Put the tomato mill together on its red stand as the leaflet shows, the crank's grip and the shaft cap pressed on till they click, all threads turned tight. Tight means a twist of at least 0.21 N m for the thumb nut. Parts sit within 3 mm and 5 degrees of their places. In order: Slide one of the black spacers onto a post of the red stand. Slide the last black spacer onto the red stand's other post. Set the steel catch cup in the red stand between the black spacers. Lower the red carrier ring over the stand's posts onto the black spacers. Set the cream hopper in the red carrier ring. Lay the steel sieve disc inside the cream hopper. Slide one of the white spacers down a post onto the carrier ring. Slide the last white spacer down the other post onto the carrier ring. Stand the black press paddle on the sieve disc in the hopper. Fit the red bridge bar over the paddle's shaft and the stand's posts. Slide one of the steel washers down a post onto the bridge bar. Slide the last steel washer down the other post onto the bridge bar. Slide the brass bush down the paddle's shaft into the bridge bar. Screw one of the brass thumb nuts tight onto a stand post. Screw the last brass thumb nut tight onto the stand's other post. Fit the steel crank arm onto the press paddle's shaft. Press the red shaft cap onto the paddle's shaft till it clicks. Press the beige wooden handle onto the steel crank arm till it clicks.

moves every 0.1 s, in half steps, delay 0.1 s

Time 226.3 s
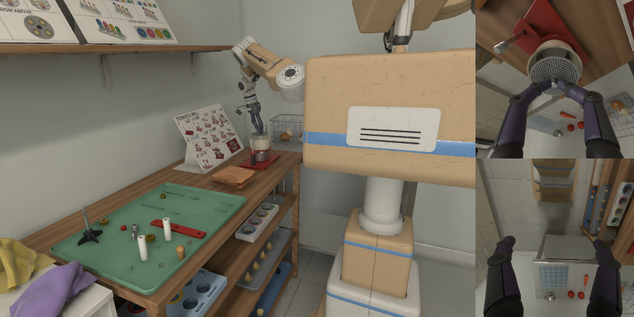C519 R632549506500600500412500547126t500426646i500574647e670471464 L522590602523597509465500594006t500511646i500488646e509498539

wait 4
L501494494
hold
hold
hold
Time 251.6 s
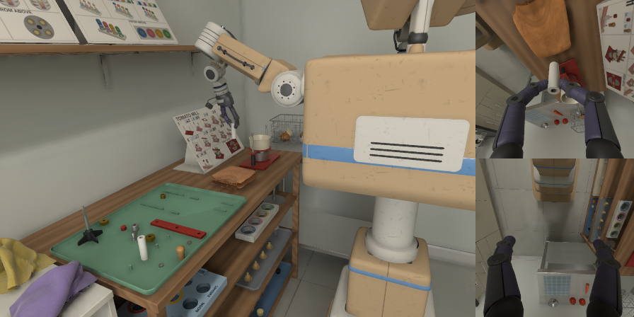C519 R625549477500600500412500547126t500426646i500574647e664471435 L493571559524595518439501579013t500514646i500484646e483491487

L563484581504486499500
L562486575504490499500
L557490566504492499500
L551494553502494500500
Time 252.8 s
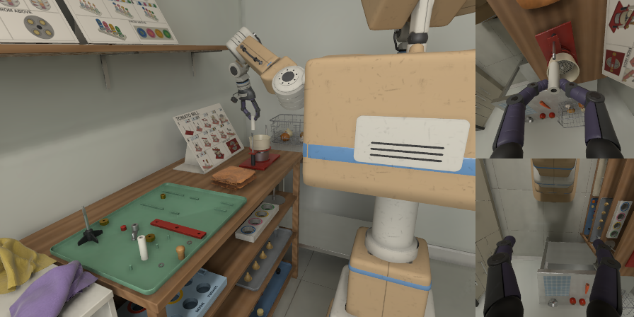C519 R625549477500600500412500547126t500426646i500574647e664471435 L514570584522595522430500571013t500514646i500484646e505494509

L501496496
hold
L501496494
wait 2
L501496494
hold
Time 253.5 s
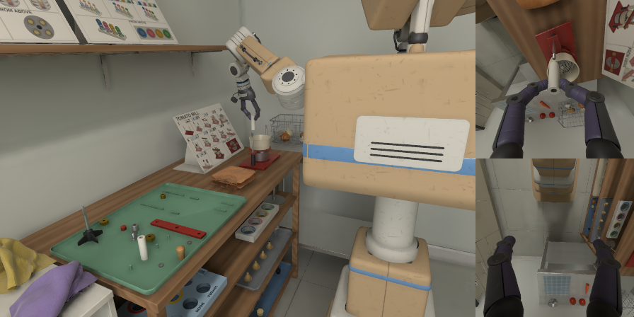C519 R625549477500600500412500547126t500426646i500574647e664471435 L514570584522595522430500571013t500514646i500484646e505493509

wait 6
L499496494
L497498494
L497500492
L495502491
L495506491
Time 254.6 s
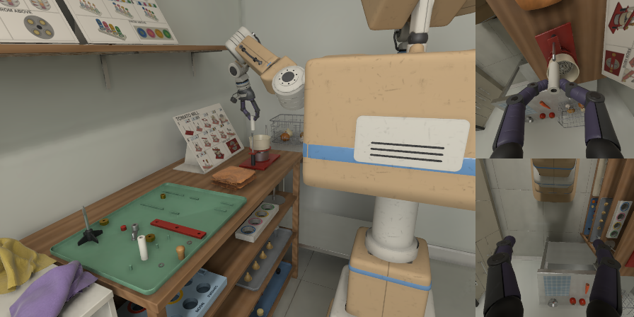C519 R625549477500600500412500547126t500426646i500574647e664471435 L513570584522595522430500571013t500514646i500484646e504493508

L495508493
L499510494
L501508496
L501508496
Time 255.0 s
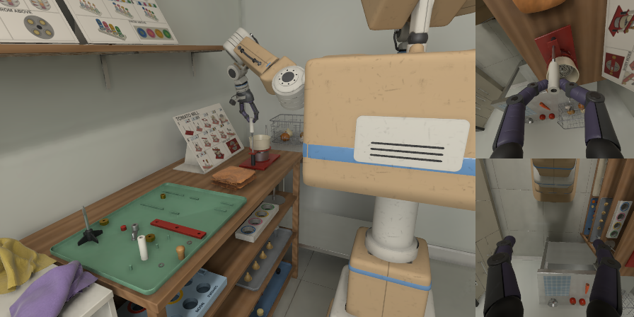C519 R625549477500600500412500547126t500426646i500574647e664471435 L512572583522595522430500571013t500514646i500484646e503494508

L501506496
hold
L501498496
hold
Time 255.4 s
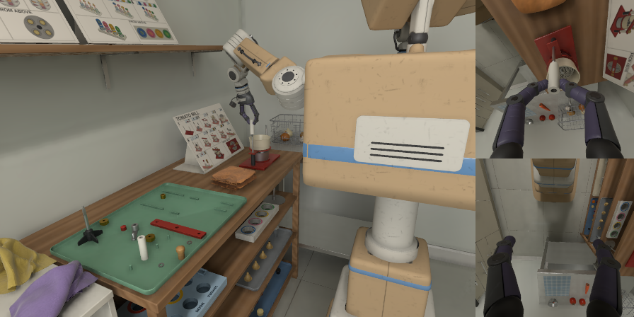C519 R625549477500600500412500547126t500426646i500574647e664471435 L512574583522595522430500571013t500514646i500484646e503495508

hold
L501512496
L499528496
L499544496
L501554496
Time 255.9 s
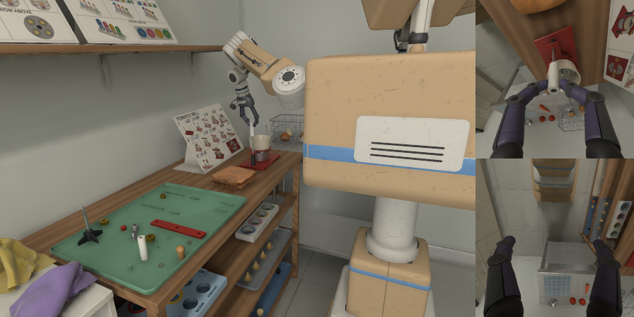C519 R625549477500600500412500547126t500426646i500574647e664471435 L512578583522595522430500571013t500514646i500484646e502497509

L501564496
L501556496
L501544496
L499534494
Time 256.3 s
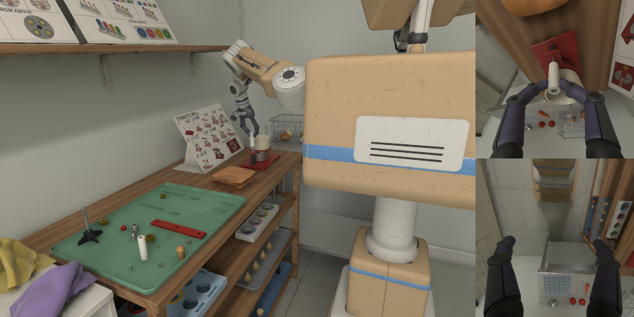C519 R625549477500600500412500547126t500426646i500574647e664471435 L512590583522595521430501571013t500514646i500485646e501503511

L501524496
L501516496
hold
hold
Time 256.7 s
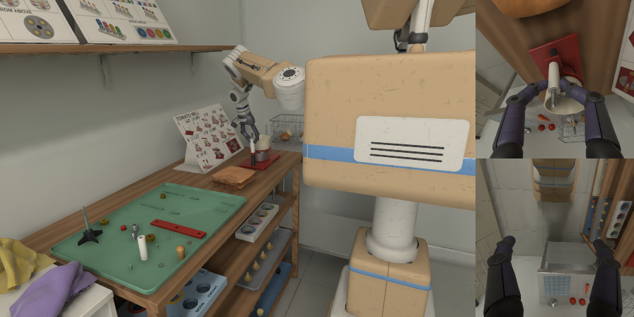C519 R625549477500600500412500547126t500426646i500574647e664471435 L512597583522595522430500571013t500514646i500485646e501507512

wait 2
Lt500492497i500511496
Lt500501500i500501500
Lt500502500i500498500
Lt500504500i500496500
Lt500507500i500494500
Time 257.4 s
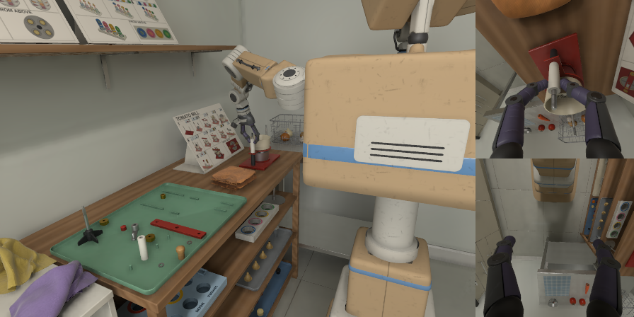C519 R625549477500600500412500547126t500426646i500574647e664471435 L512597583522595522430500571017t500516646i500483646e501507512

Li500494500
L501496496i500498500
hold
Li500501501
hold
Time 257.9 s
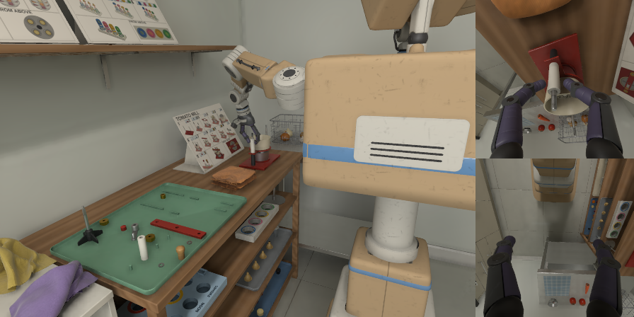C519 R625549477500600500412500547126t500426646i500574647e664471435 L512597583522595522430500571028t500523646i500478646e501507512

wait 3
L501492496t500502500i500498500
L501488496
L501478496
L499470492
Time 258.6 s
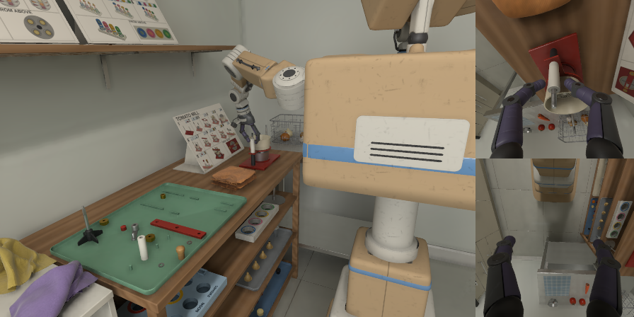C519 R625549477500600500412500547126t500426646i500574647e664471435 L512596583522595522430500571031t500524646i500477647e501507512

L492464477
L481464456500498500500
L468476434500490500500
L461494419500482500500
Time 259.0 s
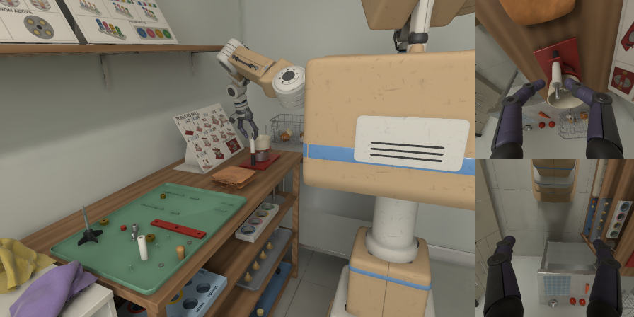C519 R625549477500600500412500547126t500426646i500574647e664471435 L509590577522595523429500570032t500525646i500476647e496502507

L461504415498474500500
L465508418498470500500e435522435
L467512418498460502500e450506435
L467514414498446502500e466478436
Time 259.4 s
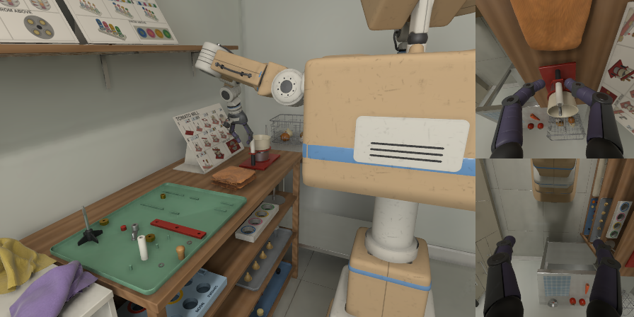C519 R625549477500600500412500547126t500426646i500574647e664471435 L501591561518595527416500555032t500525646i500476647e480504493

L462512413498438500500e479464443
L462512413498436500500
L463514417498438500500
L464512421500440500500
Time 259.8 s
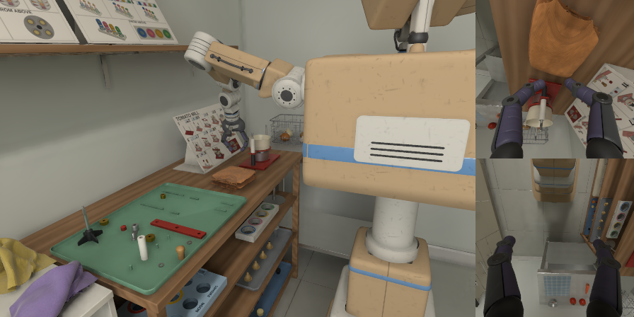C519 R626549477500600500412500547126t500426646i500574647e664471435 L493595544504595531401500514032t500525646i500476647e475497480

L466512420500438500500
L466510422500438500500
L466510422500440500500
L466510422498440500500
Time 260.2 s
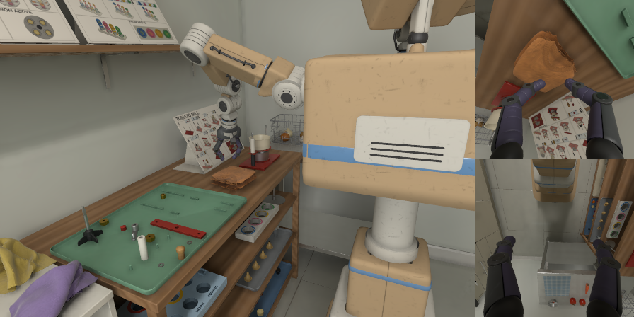C519 R625549477500600500412500547126t500426646i500574647e664471435 L485598528490595530405500469032t500525646i500476647e474492472

L466508422498440500500
L464508425500440500500
L466508424500440500500
L464508423500438500500
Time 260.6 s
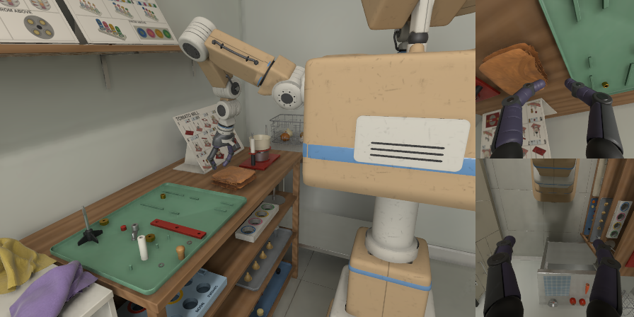C519 R625549477500600500412500547126t500426646i500574647e664471435 L477600512479595523428501431032t500525646i500476647e474489468

L464506423498440500500
L464506423498440500500
L466504424500440500500
L464504423500438500500
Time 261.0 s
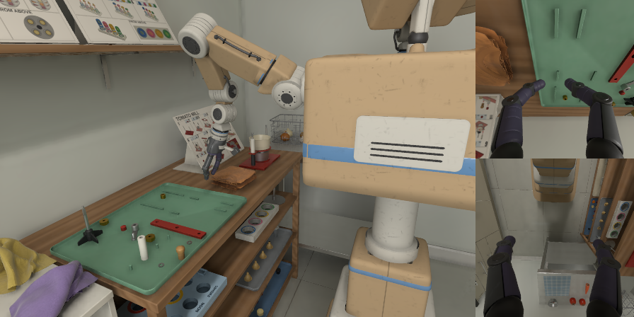C519 R625549477500600500412500547126t500426646i500574647e664471435 L469602496471595511464500407032t500525646i500476647e475487465

L464504423498440500500
L464504423498440500500
L464502425500440500500
L462500423500438500500
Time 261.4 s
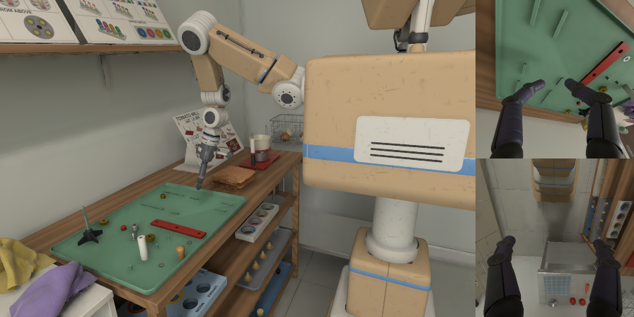C519 R625549477500600500412500547126t500426646i500574647e664471435 L461604480469595497508500400032t500525646i500476647e475486462

L462500421500438500500
L464500423500440500500
L464500423498440500500
L462498421498438500500
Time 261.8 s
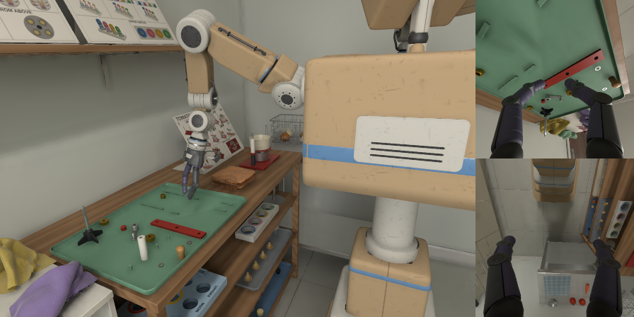C519 R625549477500600500412500547126t500426646i500574647e664471435 L453605464474595485551500414032t500525646i500476647e475485457

L462496421500438500500
L462496421500438500500
L461496417500442500500
L458494413498448500500
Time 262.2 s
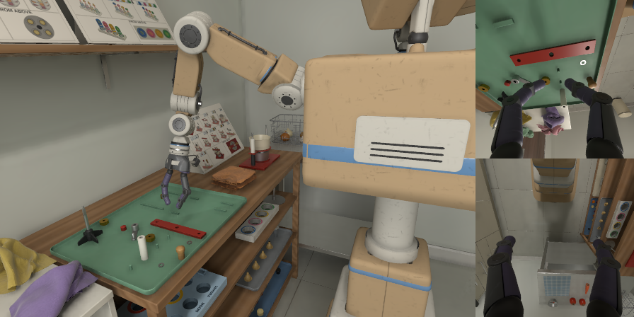C519 R625549477500600500412500547126t500426646i500574647e664471435 L445605447484595474584500445032t500525646i500476647e474486452

L458492413500456500500
L456492412500462502500e491522457
L461492415500466502500e491526455
L466494424498472500500e491528467
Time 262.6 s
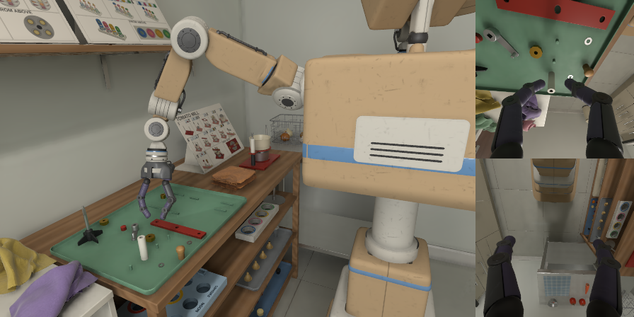C519 R625549477500600500412500547126t500426646i500574647e664471435 L435604429492595471597500474032t500525646i500476647e472489444

L473496439498478500500
L479498457500484500500
L488498474500490502500
L496500486498494502500
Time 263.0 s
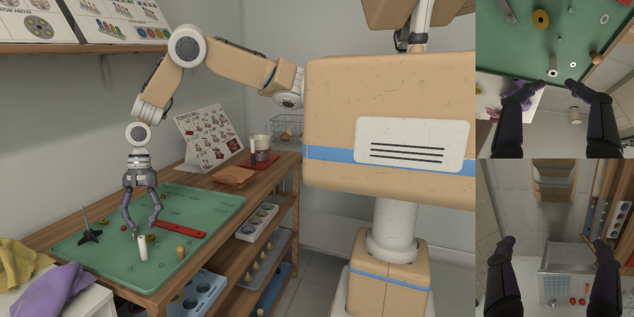C519 R625549477500600500412500547126t500426646i500574647e664471435 L430604418497595470599499489032t500525646i500476647e471494438

L499500494
L500500498500500500500
hold
hold
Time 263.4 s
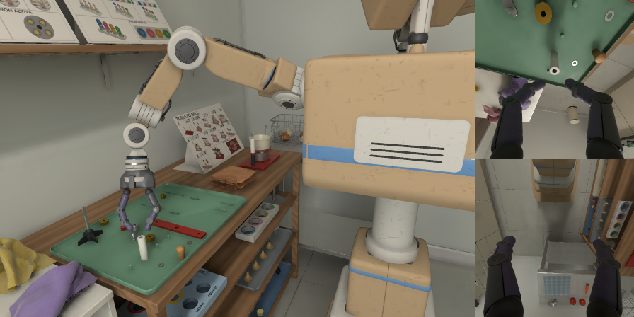C519 R625549477500600500412500547126t500426646i500574647e664471435 L429604417497595469600500491032t500525646i500476647e470495437

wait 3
L504496499
L504498501
L502498500
hold
hold
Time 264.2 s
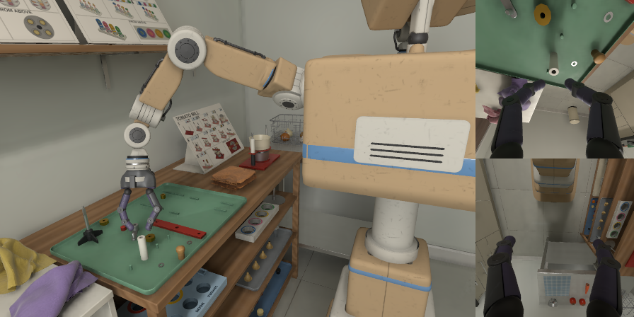C519 R625549477500600500412500547126t500426646i500574647e664471435 L429604417497595469600500491032t500525646i500476647e471495437

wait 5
L502512500
L502528500
L502538498
L500542498
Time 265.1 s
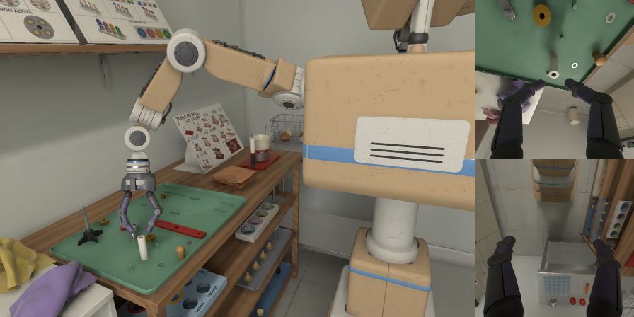C519 R625549477500600500412500547126t500426646i500574647e664471435 L430607417498595469600500491032t500525646i500476647e470497437

L502534500e491534491
L502522500e492530489
L502510498
L502502498
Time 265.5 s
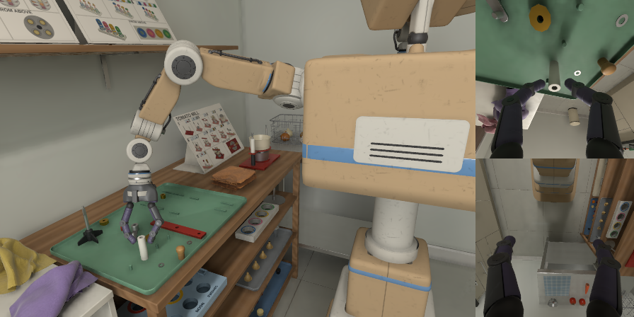C519 R625549477500600500412500547126t500426646i500574647e664471435 L429615417498595469600500491032t500525646i500476647e468504435

hold
hold
Lt500495500i500506500
hold
Lt500495500i500506500
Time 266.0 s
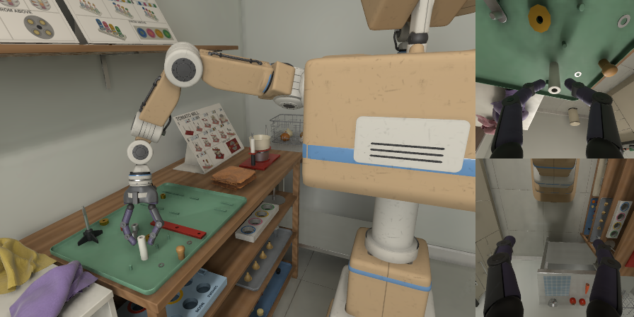C519 R625549477500600500412500547126t500426646i500574647e664471435 L429616417497595469600500491030t500523646i500477647e467505435

Lt500495500i500506500
Lt500495500i500506500
Lt500495500i500506500
Lt500498499i500505498
